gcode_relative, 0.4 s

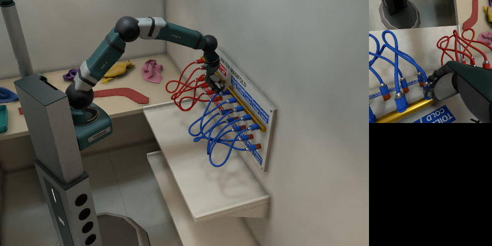R 595 -323 1122, 23 -68 -69, 5 72 -69, 12, tips 15 39 123, 23 68 129, 2 65 130. Base. Camera -603 -1246 2046, 58 56 -59, 70 -72 0

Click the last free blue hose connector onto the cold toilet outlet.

G91 G1 X7.6 Y-5.4 Z1.3 A0.1 B1.1 C1.0 S1.8
M100 (thumb) 0.6 -1.2 -0.1
M100 (middle) -0.2 1.4 0.2
M100 (base) -0.5 0.0 0.1
